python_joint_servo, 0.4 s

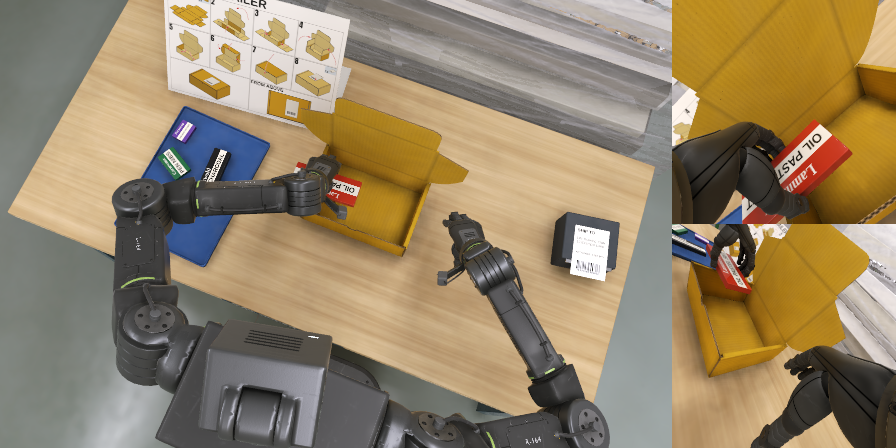R joints 33 55 -50 117 45 -58 22, 480 -183 939, 0 0 -100, 86 51 0, 81, tips 13 -11 103, 18 89 104, 3 90 106, -11 90 103, -23 85 87. L joints 50 38 -73 110 24 -77 70, 513 110 922, 0 0 -100, -100 -1 0, 54, tips 12 -5 105, 17 -71 105, 3 -72 105, -11 -71 102, -23 -69 92. Torso joints 808. Base. Camera 95 -60 2165, 26 9 -96, 37 -93 1
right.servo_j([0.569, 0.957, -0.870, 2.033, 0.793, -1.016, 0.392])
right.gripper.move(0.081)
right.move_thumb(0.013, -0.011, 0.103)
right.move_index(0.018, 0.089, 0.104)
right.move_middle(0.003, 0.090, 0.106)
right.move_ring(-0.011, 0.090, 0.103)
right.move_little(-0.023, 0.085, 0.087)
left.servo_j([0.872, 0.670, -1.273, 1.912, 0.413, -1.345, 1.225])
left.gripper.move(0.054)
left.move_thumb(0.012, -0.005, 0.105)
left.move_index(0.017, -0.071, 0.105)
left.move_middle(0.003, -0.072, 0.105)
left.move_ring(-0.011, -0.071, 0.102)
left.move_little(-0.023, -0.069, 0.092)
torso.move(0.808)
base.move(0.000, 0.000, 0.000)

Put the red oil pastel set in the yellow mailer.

right.servo_j([0.568, 0.957, -0.870, 2.035, 0.791, -1.015, 0.393])
right.move_index(0.017, 0.089, 0.104)
right.move_middle(0.003, 0.089, 0.105)
right.move_little(-0.024, 0.088, 0.085)
left.servo_j([0.940, 0.427, -1.461, 1.613, 0.360, -1.240, 1.342])
left.gripper.move(0.040)
left.move_thumb(0.013, -0.020, 0.104)
left.move_index(0.017, -0.060, 0.104)
left.move_ring(-0.011, -0.067, 0.102)
left.move_little(-0.023, -0.070, 0.092)
